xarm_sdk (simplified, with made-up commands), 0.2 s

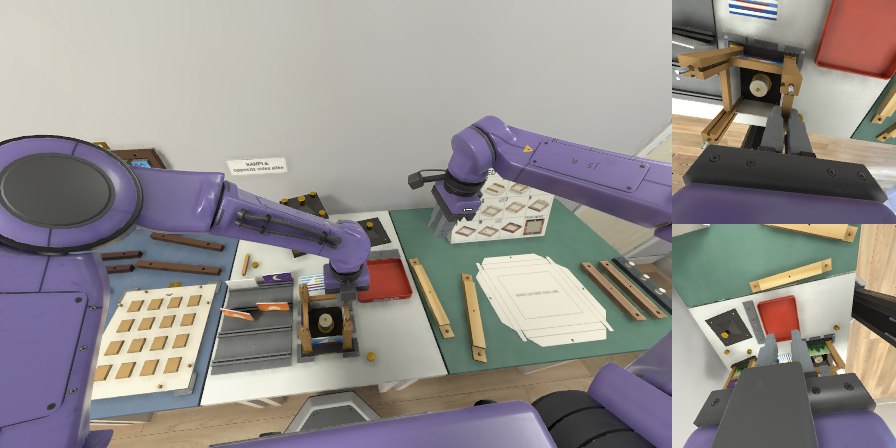R 450 -290 303, 0 0 -100, -100 3 0, 22. L 361 -59 164, -8 0 -100, -2 -100 1, 10. Base. Camera 129 -9 701, 67 -8 -74, -11 -99 0
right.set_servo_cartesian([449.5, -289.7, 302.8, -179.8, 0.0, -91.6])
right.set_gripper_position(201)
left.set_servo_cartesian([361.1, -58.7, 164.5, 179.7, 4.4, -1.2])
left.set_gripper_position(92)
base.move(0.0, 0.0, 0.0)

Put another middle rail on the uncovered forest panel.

right.set_servo_cartesian([449.5, -289.6, 302.8, -179.8, 0.0, -91.6])
left.set_servo_cartesian([359.8, -58.8, 146.2, 179.9, 1.5, -1.2])
left.set_gripper_position(2)
base.move(-0.1, 0.0, 0.0)
